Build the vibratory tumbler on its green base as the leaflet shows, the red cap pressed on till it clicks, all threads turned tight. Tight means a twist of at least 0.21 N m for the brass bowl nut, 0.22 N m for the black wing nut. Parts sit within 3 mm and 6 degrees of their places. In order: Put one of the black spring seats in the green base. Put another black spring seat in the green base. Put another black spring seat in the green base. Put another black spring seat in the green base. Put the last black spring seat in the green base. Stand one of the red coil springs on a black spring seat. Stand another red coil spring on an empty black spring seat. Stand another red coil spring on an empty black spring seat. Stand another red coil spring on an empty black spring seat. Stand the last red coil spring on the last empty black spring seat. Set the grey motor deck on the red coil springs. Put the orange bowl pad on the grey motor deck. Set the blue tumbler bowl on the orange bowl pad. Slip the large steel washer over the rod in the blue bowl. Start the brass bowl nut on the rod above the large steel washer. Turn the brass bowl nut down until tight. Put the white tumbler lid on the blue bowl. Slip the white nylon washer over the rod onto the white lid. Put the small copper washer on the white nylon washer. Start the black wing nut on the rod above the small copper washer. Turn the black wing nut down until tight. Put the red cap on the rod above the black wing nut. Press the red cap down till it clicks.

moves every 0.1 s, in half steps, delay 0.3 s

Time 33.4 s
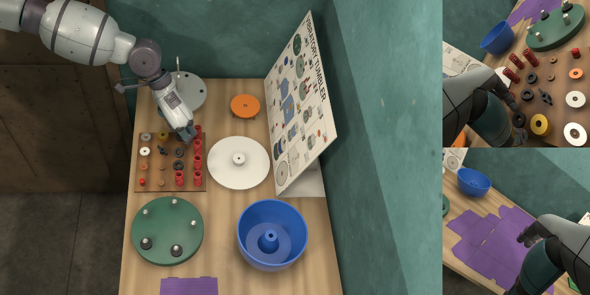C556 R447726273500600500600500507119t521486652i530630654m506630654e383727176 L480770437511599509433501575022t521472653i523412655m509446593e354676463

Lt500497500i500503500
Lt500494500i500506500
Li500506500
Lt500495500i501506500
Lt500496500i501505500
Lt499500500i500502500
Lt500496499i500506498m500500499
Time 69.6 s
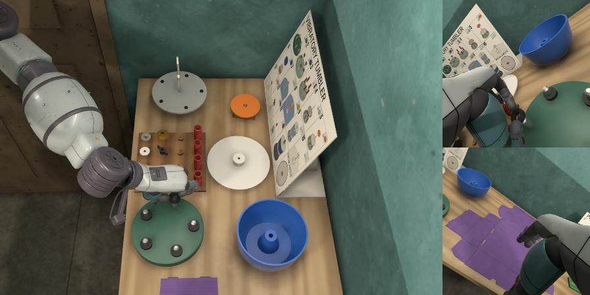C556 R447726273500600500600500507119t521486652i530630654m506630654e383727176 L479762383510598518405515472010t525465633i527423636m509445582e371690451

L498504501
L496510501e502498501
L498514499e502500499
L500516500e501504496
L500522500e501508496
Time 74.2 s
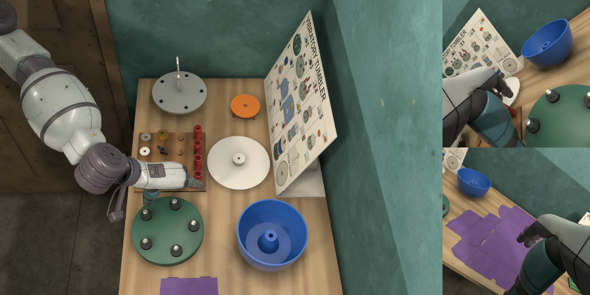C556 R447726273500600500600500507119t521486652i530630654m506630654e383727176 L478758383510598518405515472084t522513652i521372653m509446593e371688452

L501478509498516501500t500486501i500509501
L501488517495528503500t500488500i500511501
L502496521494534505500t500490500i500510500
L503498526494538505500t500490500i500510500
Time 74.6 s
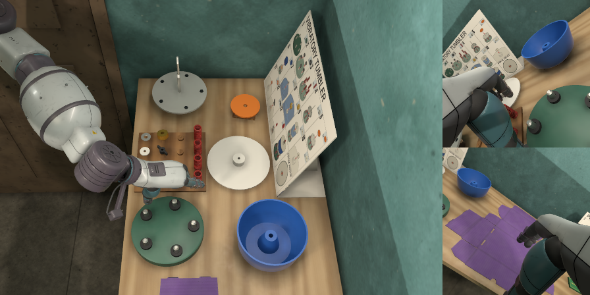C556 R447726273500600500600500507119t521486652i530630654m506630654e383727176 L478755384511598518404515476074t522505653i521375654m509446593e369686454

L505498525493538504500t500490500i500510500e467462525
L505500525492538506500t500489500i500511500e473464521
L505500525494538506500t500489500i500511500
L503500524494538506500t500490500i500511500
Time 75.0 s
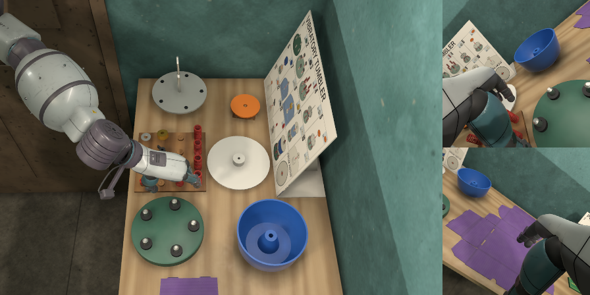C556 R447726273500600500600500507119t521486652i530630654m506630654e383727176 L479754388511599512401511500054t522492653i522389655m509446593e362680459

L505498525494538506500t500491500i500511500
L505498525494538506500t500492500i501511500
L505500525496538507500t500491500i501511500
L506500523496538507500t500497500i501506500
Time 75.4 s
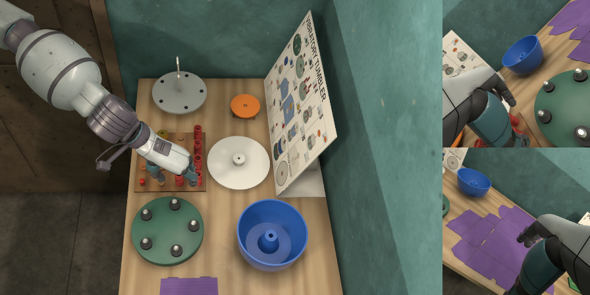C556 R447726273500600500600500507119t521486652i530630654m506630654e383726176 L480754392509599506404507527034t522479653i522403655m509446593e359674462

L506498521498534508500t500497500i500504500
L505500518498530506500t500500499
L504504514498526506500t500496499i500506499m500500498
L503512511499520504500t500498500i500501500m499500500e514502494
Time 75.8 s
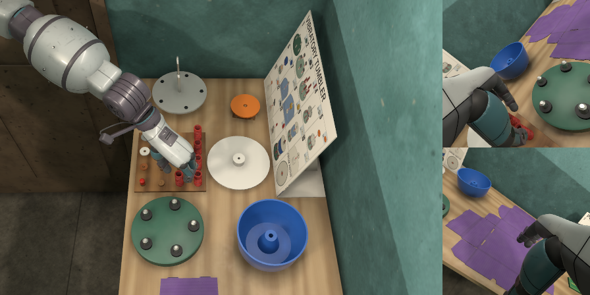C556 R447726273500600500600500507119t521486652i530630654m506630654e383726176 L480754397505600502415503553021t522471653i523414655m509446593e359671462

L501518509499514504500t500498500i500503499m500500499
L501522504i500498500m500500501
L500516500500502500500
L500508500
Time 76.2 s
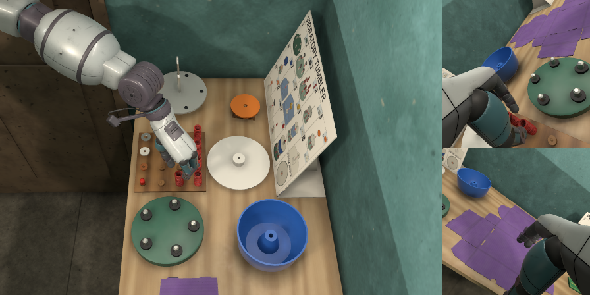C556 R447726273500600500600500507119t521486652i530630654m506630654e383727176 L481756400502600501425501567016t522468653i523417655m508446592e362672461

L500502500500500500500
L500500500
hold
L500504500
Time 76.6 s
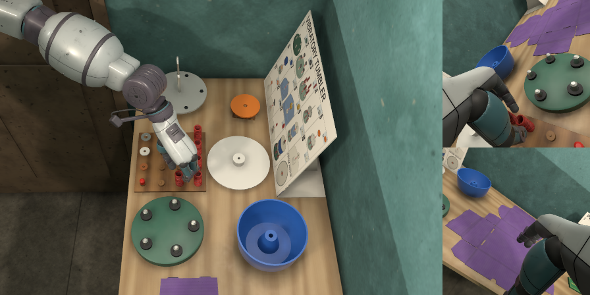C556 R447726273500600500600500507119t521486652i530630654m506630654e384727176 L481759400502600501427501568016t522468653i523416654m509446593e362673461

L500514500
L500520500
L500520500
L500512500
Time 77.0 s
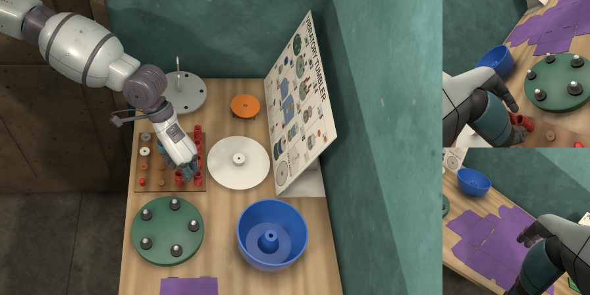C556 R447726273500600500600500507119t521486652i530630654m506630654e383727176 L481760400502600500427501568016t522468653i523416654m509446593e363674460

hold
hold
L500500500
Lt499496500i500504500
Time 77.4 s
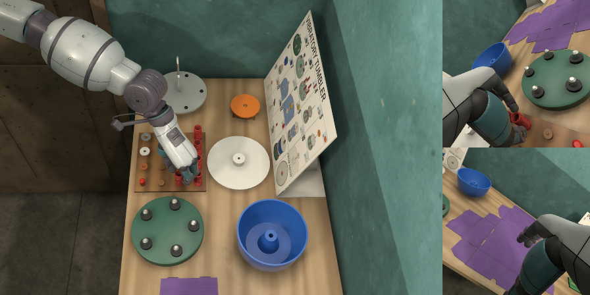C556 R447726273500600500600500507119t521486652i530630654m506630654e384727176 L481763400502600500427501568016t522468653i523416654m509446593e363675460

Lt500493500i501507500
Lt500497500i500504500
Lt500496499i500503499m500500499
Lt501491498i501509498m500500496
Lt501484496i502515496
Lt501487497i502512497m500500496
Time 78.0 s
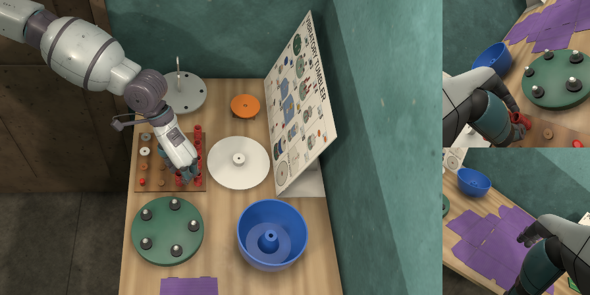C556 R447726273500600500600500507119t521486652i530630654m506630654e383727176 L481763400502600500427501568009t522463653i523421655m509446593e363675460

L500498500t501487496i502513496m500500496
L500490500t501487496m500500496
L500480500m500500496
L500468500m500500496
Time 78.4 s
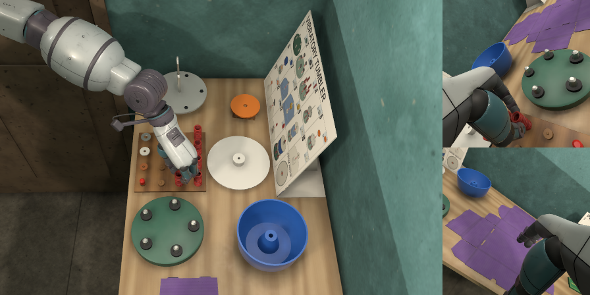C556 R447726273500600500600500507119t521486652i530630654m506630654e383727176 L481763400502600500427501568006t522461652i524423654m509446588e363675460

L499460498499502502500
L500458479m500500496
L501460456e511484497
L501466429e526482491
